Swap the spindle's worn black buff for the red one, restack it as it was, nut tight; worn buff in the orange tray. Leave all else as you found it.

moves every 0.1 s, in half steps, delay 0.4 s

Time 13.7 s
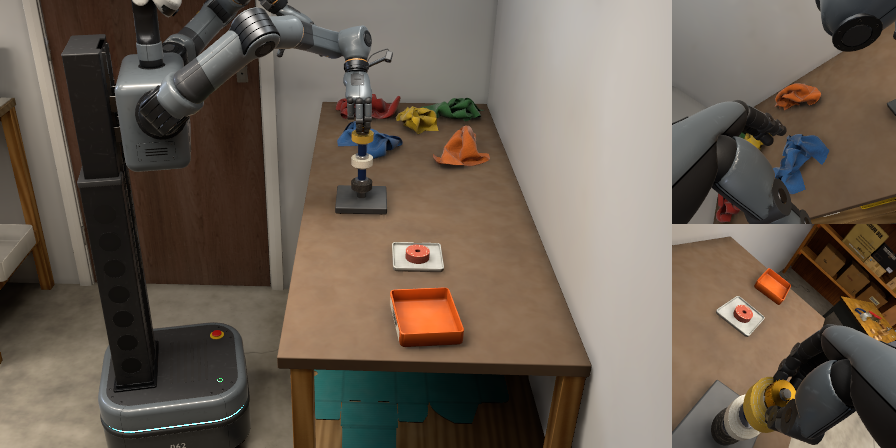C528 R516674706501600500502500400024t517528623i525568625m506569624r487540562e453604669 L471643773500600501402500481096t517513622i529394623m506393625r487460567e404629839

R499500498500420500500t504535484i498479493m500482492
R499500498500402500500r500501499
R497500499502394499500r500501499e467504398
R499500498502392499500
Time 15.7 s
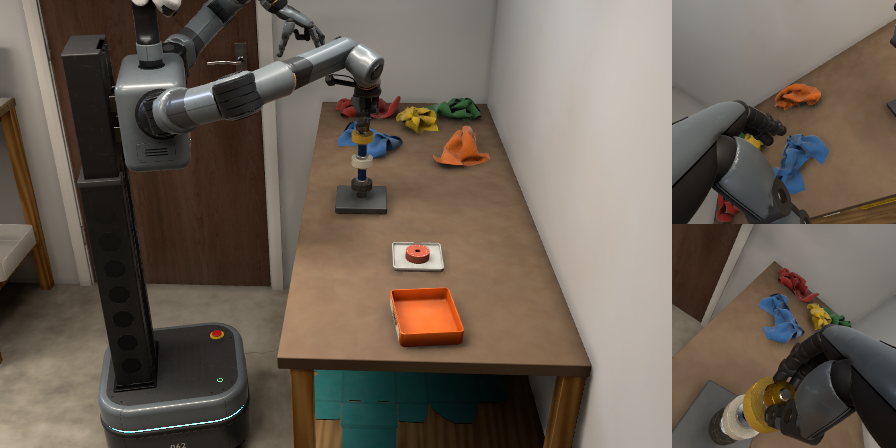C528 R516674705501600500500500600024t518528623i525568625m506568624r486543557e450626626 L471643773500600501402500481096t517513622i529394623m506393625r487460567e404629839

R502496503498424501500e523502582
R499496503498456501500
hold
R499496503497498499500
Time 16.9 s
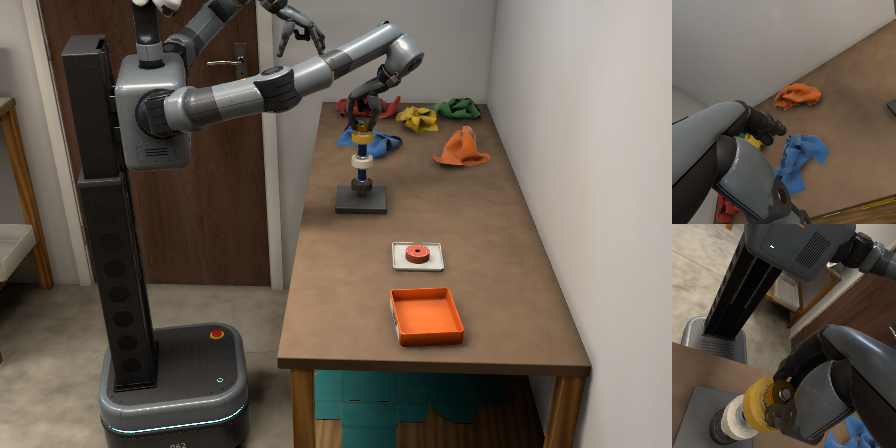C528 R516674705499600500408499540024t518528623i525568625m506568624r486543557e466632655 L471643773500600501402500481096t517513622i529394623m506393625r487460567e405629839

R496498498501600502500t500495500i500504500m500505500r500500501
R495500496501602502500t500492500i501506500m500506500r500499505e442474414
R495500499501602502500i500504500m500503500r500497507
R497500502503600501500t499496500m500501500r500498507
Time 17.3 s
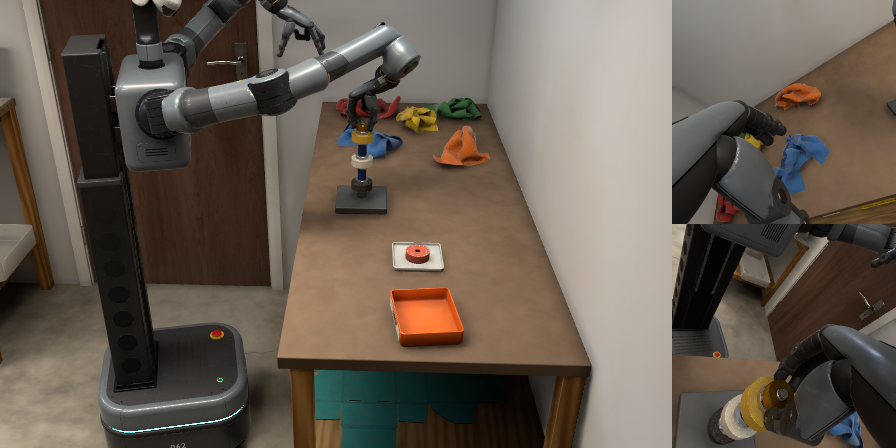C528 R517674706500600500427500568029t518525623i526571625m506570624r486543557e463631646 L471643773500600501402500481096t517513622i529394623m506393625r487460567e404629839

R497500502503596501500t499500500r500499505e442472453
R498500501503590501500r500500503e448464471
R498500501502588499500
R498502501500586500500r500500501
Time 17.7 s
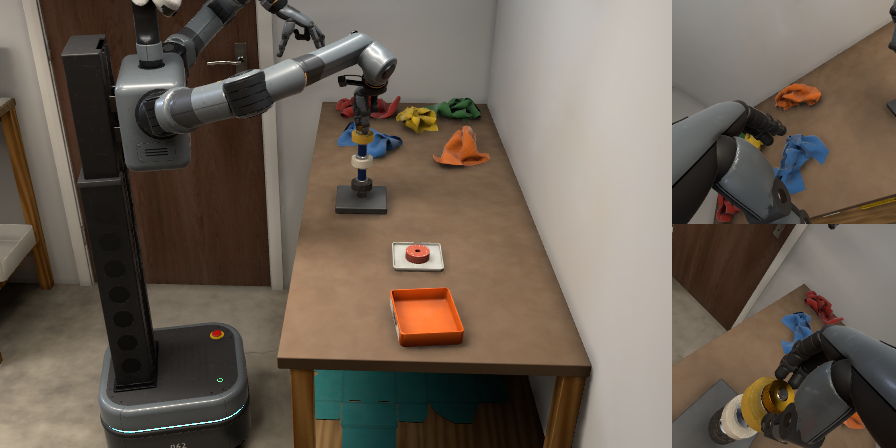C528 R516674706500600499494501600041t518518623i526576625m506575624r487542561e451625628 L471643773500600501402500481096t517513622i529394623m506393625r487460567e404629839

R498502501500586500500
R499502503500588500500e499478514
R501502502500592500500
R501500502500596500500
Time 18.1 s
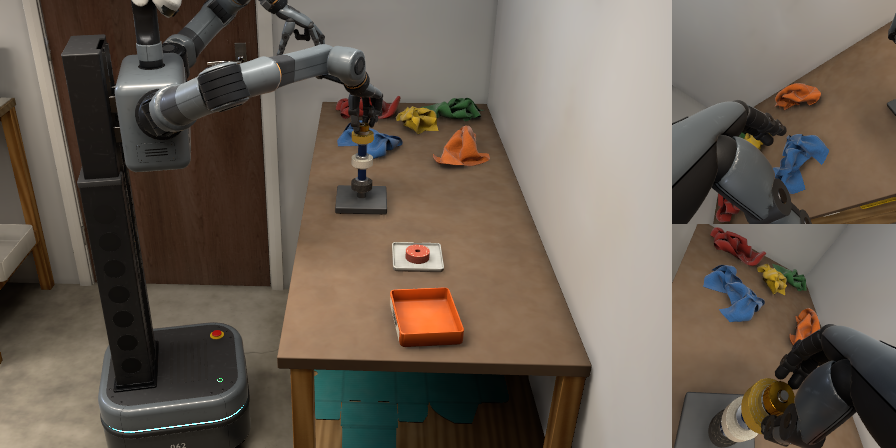C528 R516674706500600500560500580041t517518623i526576625m506575624r487541566e440619621 L471643773500600501402500481096t517513622i529394623m506393625r487460567e405629839

R503500501499602498500e532466565
R503500501497602499500
R503500501498602501500
R503498501498602501500e534474596
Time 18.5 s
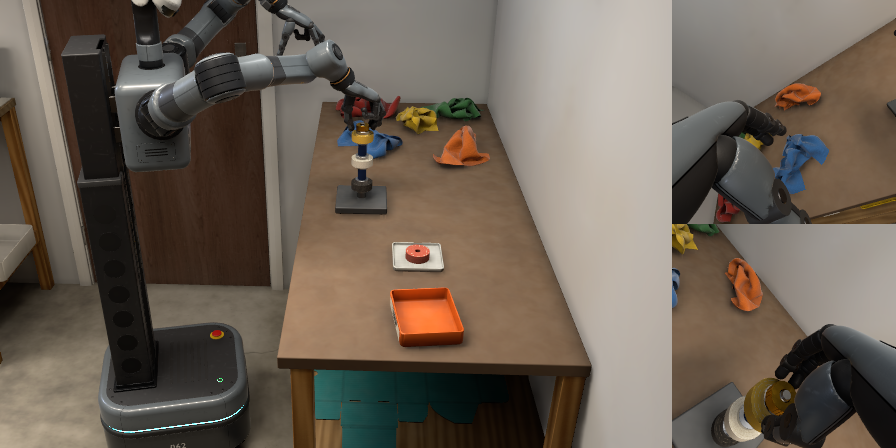C528 R516674706499600501596501526041t517518623i526576625m506575624r487541566e440615624 L471643773500600501402500481096t517513622i529394623m506393625r487460567e405629839

R502500499498602501500e528476602
R502498499497602499500e524486602
R500498500497600502500
R500498500497586502500e520506577
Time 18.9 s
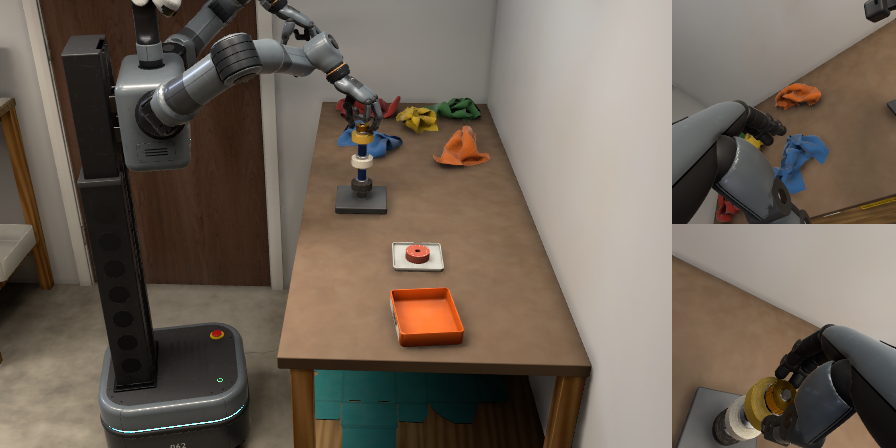C528 R516674707500600502588501452041t517518623i526576625m506575624r487541566e448609639 L471643773500600501402500481096t517513622i529394623m506393625r487460567e405629839

R500500500498566501500e507498566
R499500498498536501500
hold
R499498498
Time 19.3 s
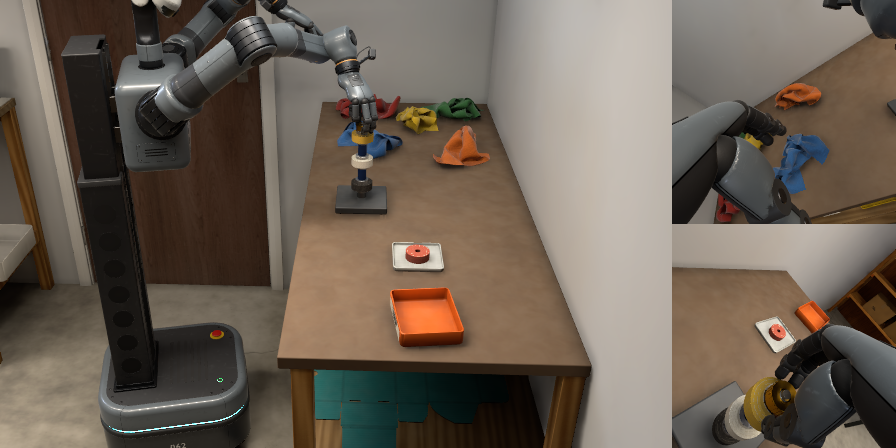C528 R516674706501600501530501405041t517518623i526576625m506575624r487541566e453606659 L471643773500600501402500481096t517513622i529394623m506393625r487460567e405629839

hold
Rt500503500i500496500m500497500
Rt500505500i499495500m500496500
Ri499494500m500496500
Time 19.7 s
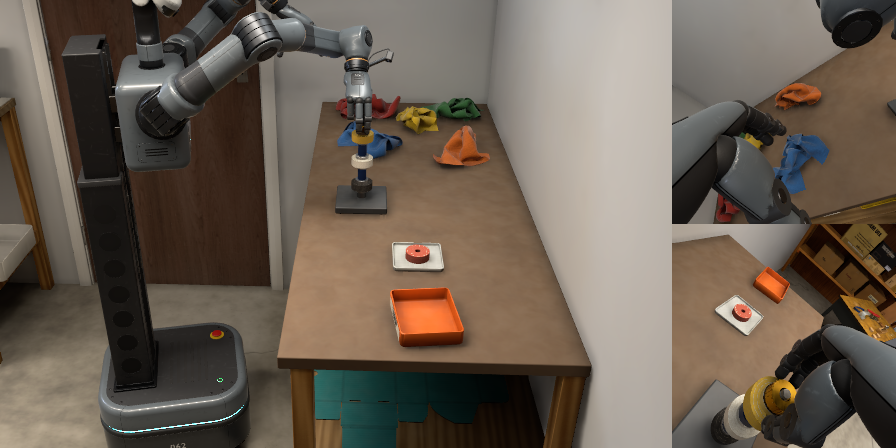C528 R516674706500600500500500400041t517518623i526576625m506575624r487541566e454606668 L471643773500600501402500481096t517513622i529394623m506393625r487460567e405629839

Rt500504500i499494500m500496500
Rt500503500i499494500m500496500
Rt500503500i500499499m500496500
Rt500503500i500500499m500495500
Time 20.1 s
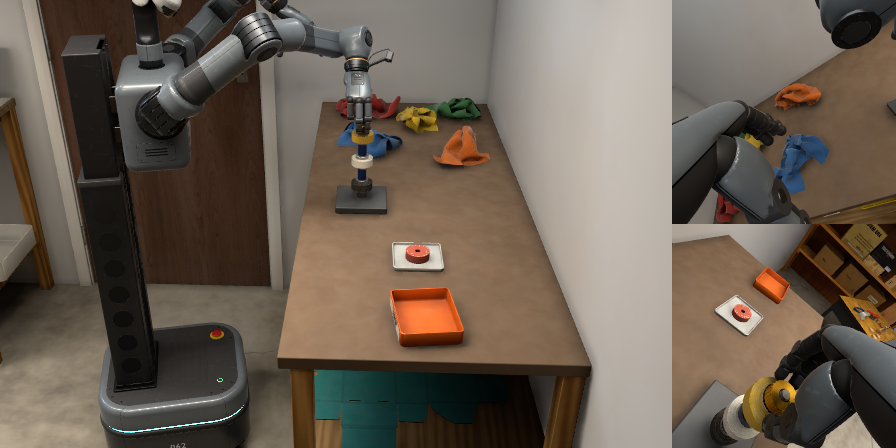C528 R516674706500600500500500400036t517520623i526573625m506573624r487541566e454606668 L471643773500600501402500481096t517513622i529394623m506393625r487460567e405629839

Ri500496499m500499499
Rt501510498i499491499m500496499r500500498
Rt501514496i499489498m500494497r500500497
R498500501500496500500
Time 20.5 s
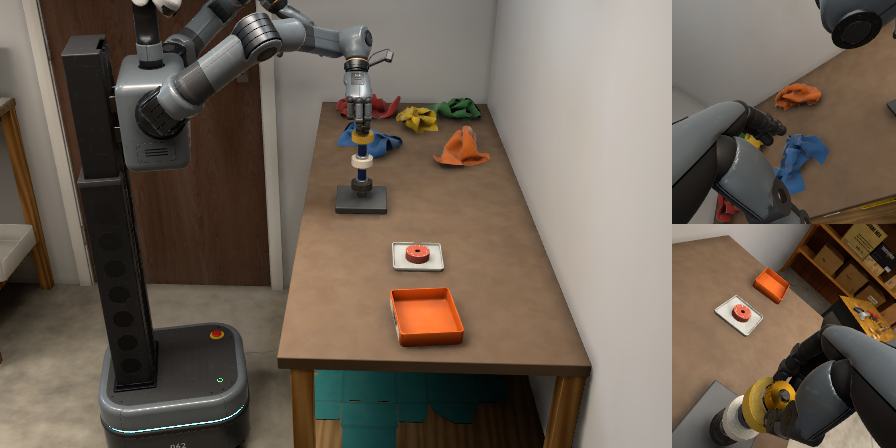C528 R516674706500600500500500400028t517524623i525568625m506569624r487541566e454606668 L471643773500600501402500481096t517513622i529394623m506393625r487460567e405629839

R498500501500478500500t501514497i499490498m500493498r500500497
R498498501500454500500r500500497e486484469
R498498501502426499500t501515496i499489497m500492498
R498500501502406499500t502517495i499488497m500491497r500500497
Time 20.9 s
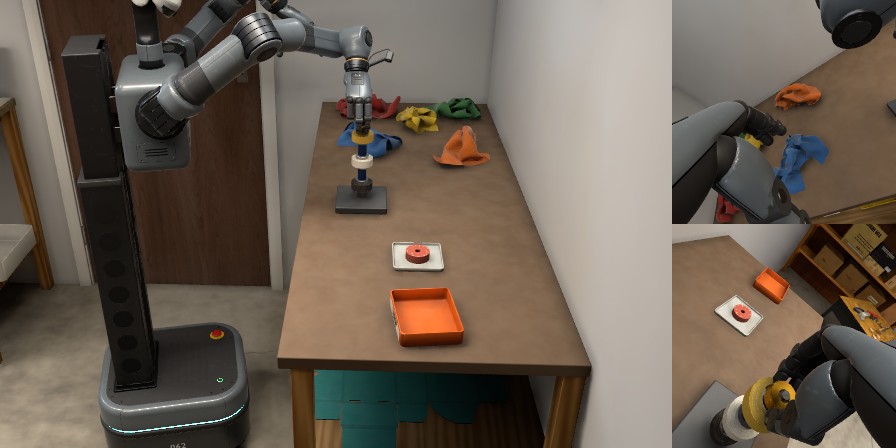C528 R516674706500600500500500400025t517526623i525567625m506568624r487541564e454606668 L471643773500600501402500481096t517513622i529394623m506393625r487460567e405629839

R498500501500400500500t502520494i499487496m500490496e469492414
R498500501500400500500r500501497
R498500501502398499500
R498500501502398499500r500501498e466526404
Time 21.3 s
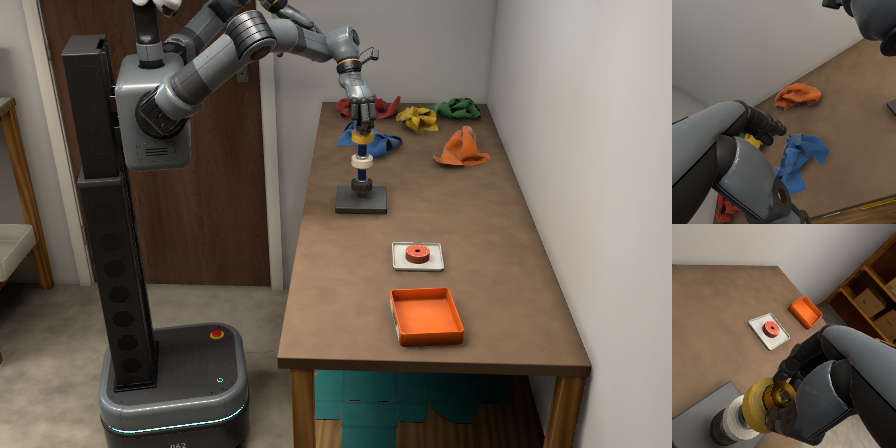C528 R516674706500600500542500409025t517526623i525567625m506567624r487541561e452603661 L471643773500600501402500481096t517513622i529394623m506393625r487460567e404629839

R497498499502398499500
R497498499502398499500
R498498501500402500500e475532443
R498498501500408500500
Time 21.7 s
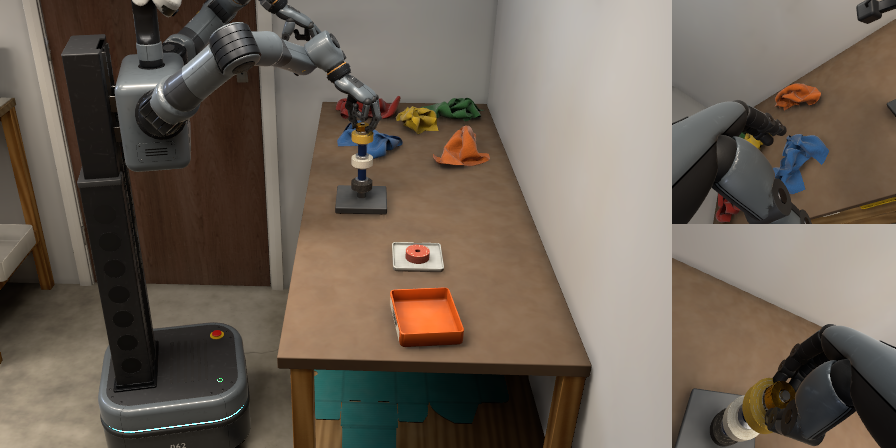C528 R516674706500600500593500464024t516526623i525567625m506567624r487542558e445605641 L471643773500600501402500481096t517513622i529394623m506393625r487460567e404629839

R498498501502414499500
R500498500501416497500
R500498500499416498500e523542491
R500498500499414498500e541560499
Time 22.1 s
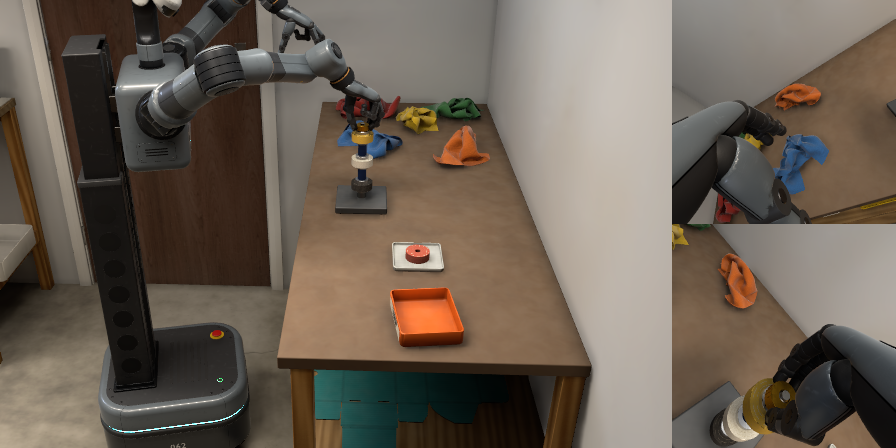C528 R516674706499600500589501546024t516526623i525567625m506567624r487542557e438613623 L471643773500600501402500481096t517513622i529394623m506393625r487460567e404629839

R502498499500408500500e550556514
R502496499500402500500
R502496499500398500500
R502496499497398499500
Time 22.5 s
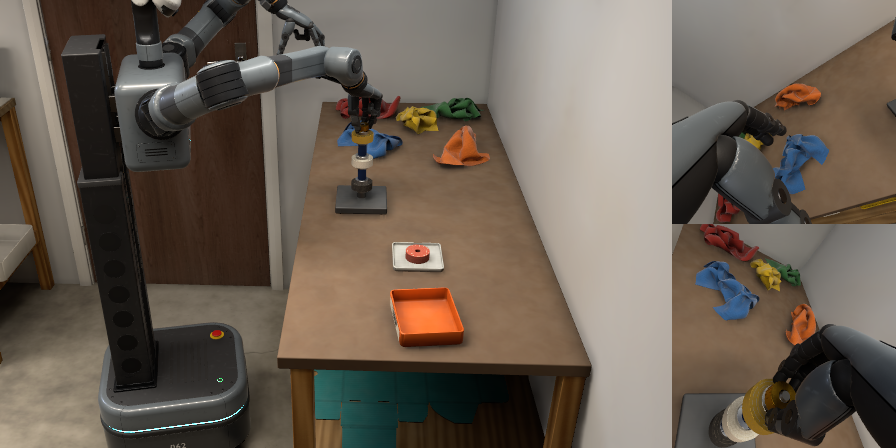C528 R516674706500600500551500586024t516526623i525567625m506567624r487542557e440619621 L471643773500600501402500481096t517513622i529394623m506393625r487460567e404629839

R503496501497398499500e561520587
R503496501497398499500
R503496501497402499500
R503498501497416499500e530500589
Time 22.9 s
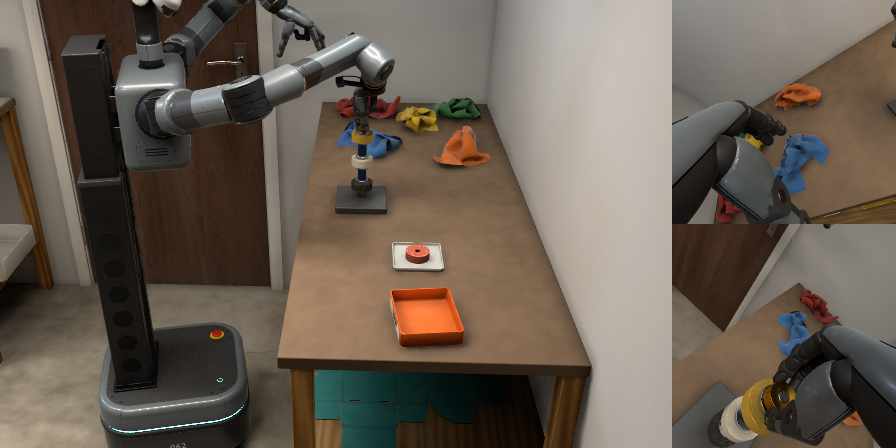C528 R516674706500600501478499598024t517526623i525567625m506567624r487542557e452629628 L471643773500600501402500481096t517513622i529394623m506393625r487460567e404629839

R503496501497436499500
R501496502497466499500
hold
hold
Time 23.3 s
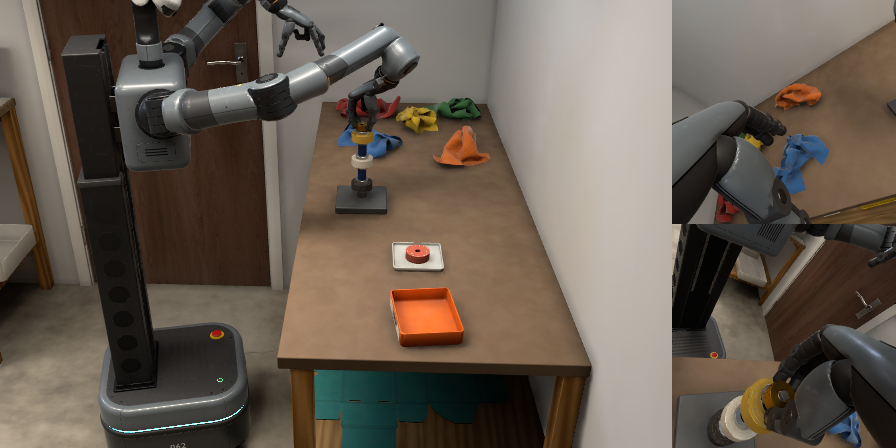C528 R516674706499600501418499557024t518526623i525567625m506567624r487542557e464634646 L471643773500600501402500481096t517513622i529394623m506393625r487460567e404629839

hold
R502496499497506499500t500513497i499491498m500494498r500501500
R502496499497514499500t500503500i500498500m500499500r500501500
R500496500497528499500t500499500i500501500m500501500r500499500
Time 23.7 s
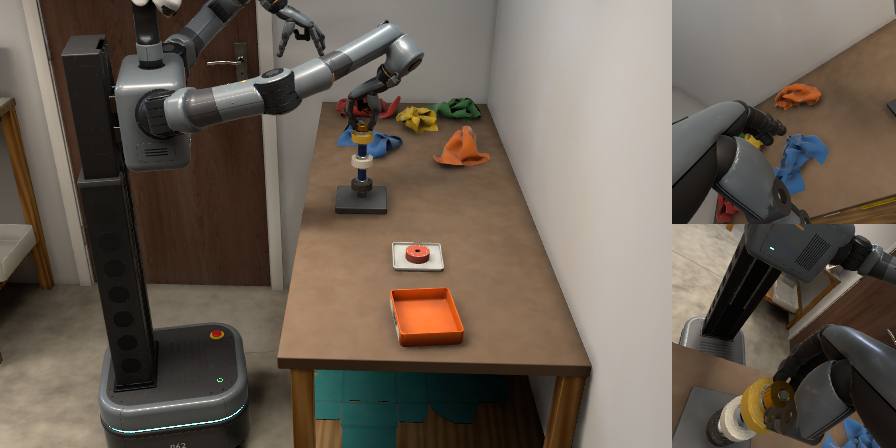C528 R516674706499600501408499538024t518526623i525567625m506567624r487542557e466633655 L471643773500600501402500481096t517513622i529394623m506393625r487460567e405629839

R500498500497544499500t500499500i500501500m500501500r500499500e486488462
R500498500497568499500t500498499i500502499m500502499
R499498498500590500500t500498500i500502500m500503500
R497500495500600500500t500494500i501507500m500506500r500500502e448478405
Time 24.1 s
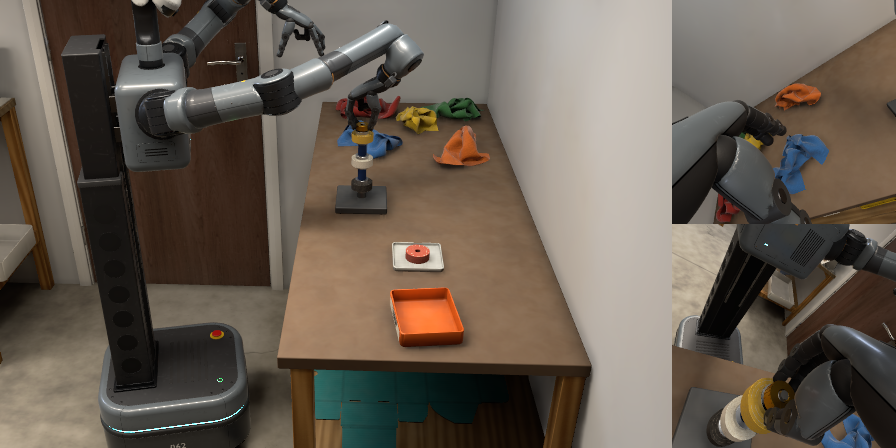C528 R516674706499600501411499545026t518525624i525568625m506567625r486543557e466633654 L471643773500600501402500481096t517513622i529394623m506393625r487460567e405629839

R497500495500602500500t500494500i501506500m500506500r500499505
R496500498501602502500t500496500r500499505
R498500501503600501500t500499500i500501500m500502500r500499506e437472437
R498502501502596499500r500500505
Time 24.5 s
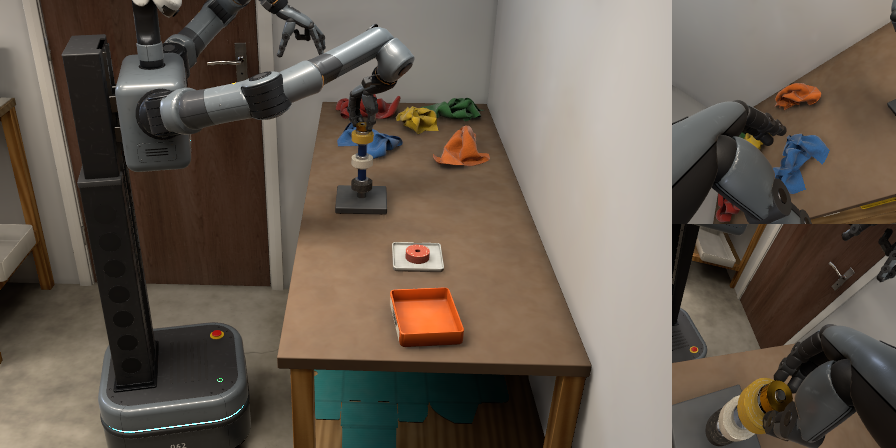C528 R516674706500600500448500585032t517522623i526571625m506570624r487542557e461631641 L471643773500600501402500481096t517513622i529394623m506393625r487460567e404629839

R498502501500590500500r500500504e451470469
R498500501500586500500
R498500501502586499500
R498502501500586500500
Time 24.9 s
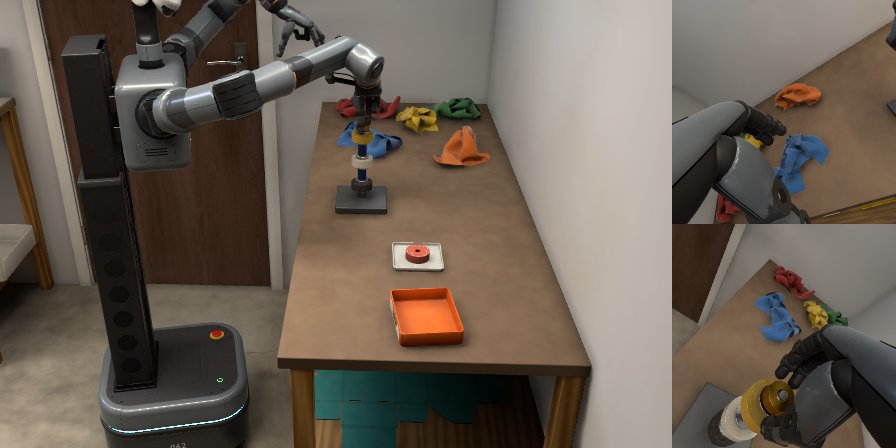C528 R516674706499600500522500598042t517517623i526576625m506575624r487540563e448625625 L471643773500600501402500481096t517513622i529394623m506393625r487460567e404629839

R498502501500590500500e502480515
R501500502499596498500
R501500502499600498500
R501500502499600498500e533466564
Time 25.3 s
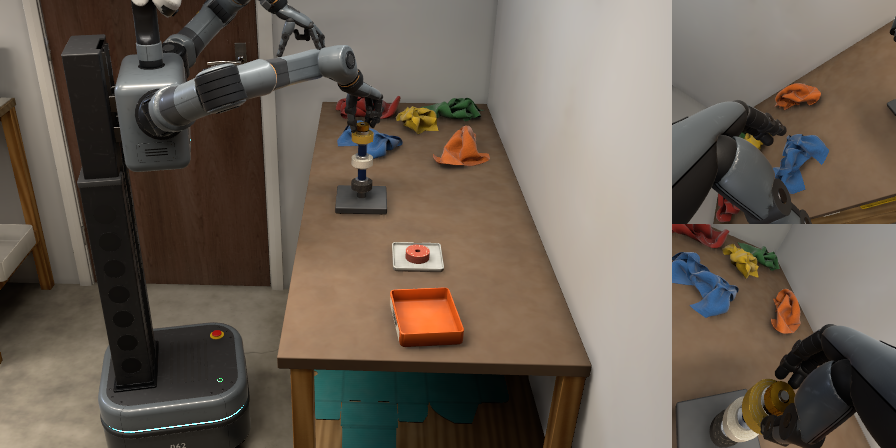C528 R516674706499600501577500563041t517518624i526576625m506575624r487540566e440620620 L471643773500600501402500481096t517513622i529394623m506393625r487460567e405629839

R503500501497600499500
R504498500497602499500
R503498501497602499500e534474596
R502498499497602499500e526474601
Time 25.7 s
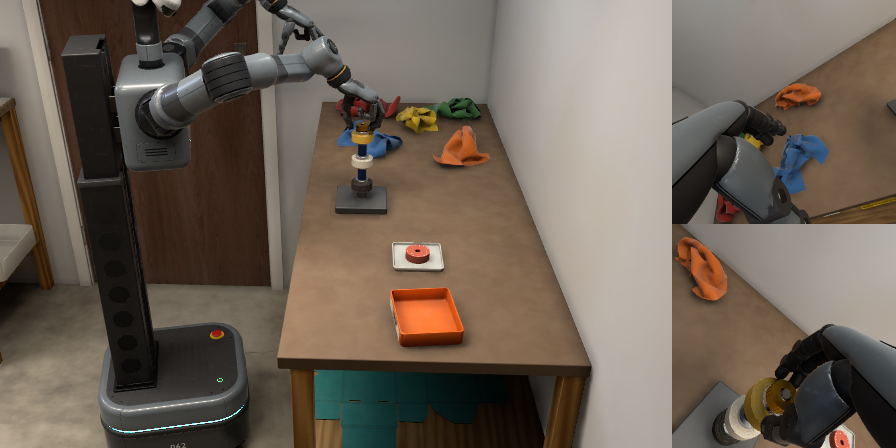C528 R515674706499600502600501496041t517518624i526576625m506575624r487540566e443616626 L471643773500600501402500481096t517513622i529394623m506393625r487460567e405629839

R502496499497602499500
R500496500497598502500e522496592
R500500500497582502500e508488588
R500498500497562499500e496482575
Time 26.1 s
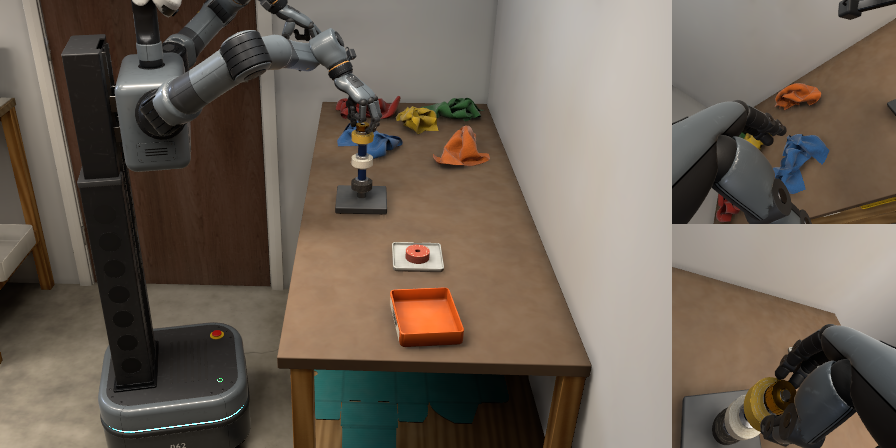C528 R516674706500600502569501428041t517518624i526576625m506575624r487540566e451609643 L471643773500600501402500481096t517513622i529394623m506393625r487460567e404629839

R499496498497534499500
hold
hold
hold
